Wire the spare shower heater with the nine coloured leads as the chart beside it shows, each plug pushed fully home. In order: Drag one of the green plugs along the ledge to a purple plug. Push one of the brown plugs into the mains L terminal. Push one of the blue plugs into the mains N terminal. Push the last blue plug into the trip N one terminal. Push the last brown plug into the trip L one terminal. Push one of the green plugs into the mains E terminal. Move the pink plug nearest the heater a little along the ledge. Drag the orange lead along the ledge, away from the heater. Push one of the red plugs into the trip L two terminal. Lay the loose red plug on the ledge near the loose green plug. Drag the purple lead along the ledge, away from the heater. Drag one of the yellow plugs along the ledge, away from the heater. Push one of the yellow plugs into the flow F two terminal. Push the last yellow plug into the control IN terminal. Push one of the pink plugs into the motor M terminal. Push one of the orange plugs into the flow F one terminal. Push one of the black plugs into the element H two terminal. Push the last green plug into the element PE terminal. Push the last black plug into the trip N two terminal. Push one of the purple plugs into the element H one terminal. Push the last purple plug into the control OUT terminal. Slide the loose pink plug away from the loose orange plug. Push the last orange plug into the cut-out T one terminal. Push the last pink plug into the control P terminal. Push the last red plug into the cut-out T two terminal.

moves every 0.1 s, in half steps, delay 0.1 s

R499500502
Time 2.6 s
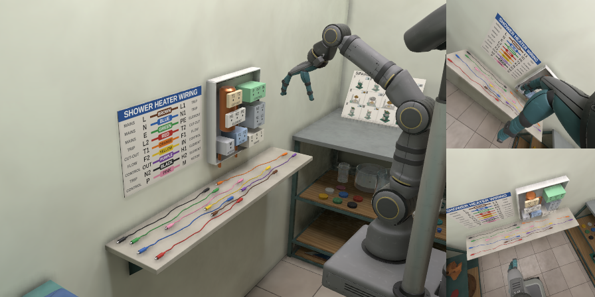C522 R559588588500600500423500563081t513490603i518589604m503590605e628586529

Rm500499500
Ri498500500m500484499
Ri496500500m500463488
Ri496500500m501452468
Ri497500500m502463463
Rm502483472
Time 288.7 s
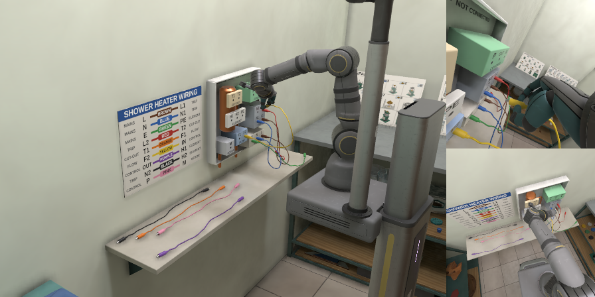C522 R548625690489593535568481571002t515528590i515547592m506538552e597566608

R547468622503488535500t501510495i502490494
R543480611506482541500t501512495i502489493
R535490591508478542500t502513494i503488492
R525498575508478538500
R511504559507480530500
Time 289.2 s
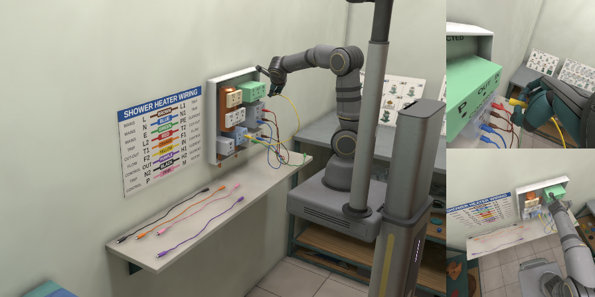C522 R555621711464586535563496577002t514528590i515547592m506538552e601566610

R499508547506484523500
R496508531505490516500
hold
Rt502509496i502491495
Rt501506498i501494497
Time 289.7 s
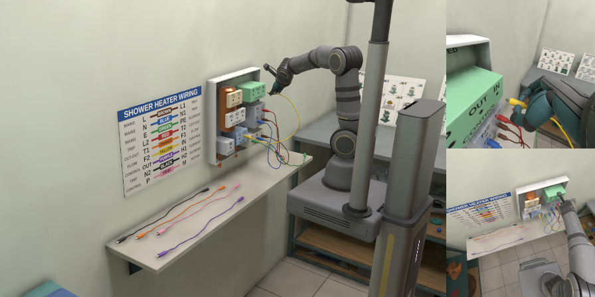C522 R555622717452581534558500582002t515528590i515547592m506538552e600566611

hold
hold
hold
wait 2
R494498504503500504500
R489498508505500507500
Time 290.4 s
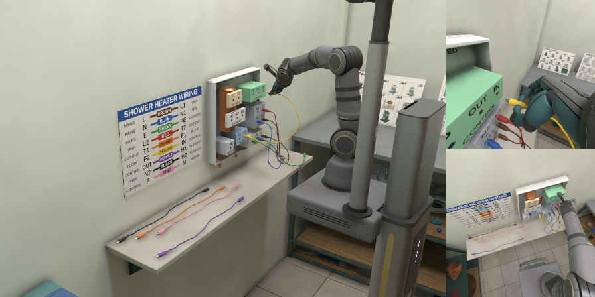C522 R554622717452581534558500582002t515528590i515547593m506538552e600566611

R486496511506500510500
R486496511508500511500
R486496511
R487498509504500506500
R488498510
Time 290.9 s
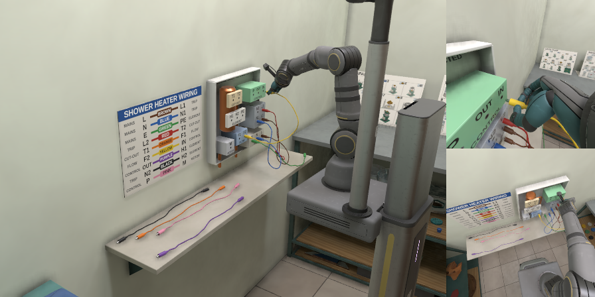C522 R552621718447576538558500582002t515528590i515547593m506538552e599566612

R488500510
R488500510
R488500510
hold
Rt502507497i502493496
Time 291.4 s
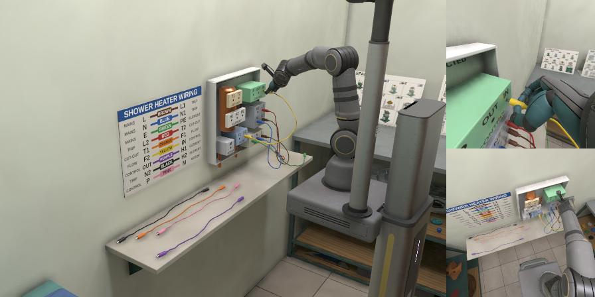C522 R550621720447576538558500582002t514528590i515547593m506538552e597567613

Rt502508496i502491495
Rt502510496i502490494
Rt502511495i501489493
Rt502512494i501488492
hold
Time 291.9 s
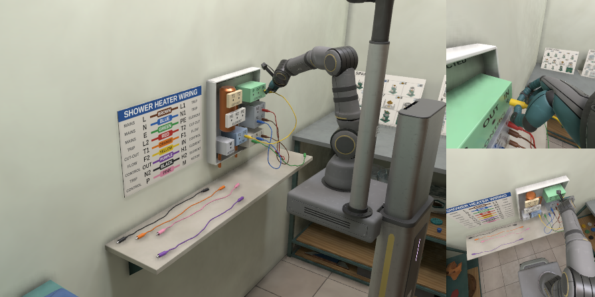C522 R550621720446575538558500581002t514528590i517547593m506538552e596567613

hold
R490500502500506500500t503512494
R487500505500512500500t503517490i502483487
R484500505500514500500t504518489i503482486
R483502507500514500500
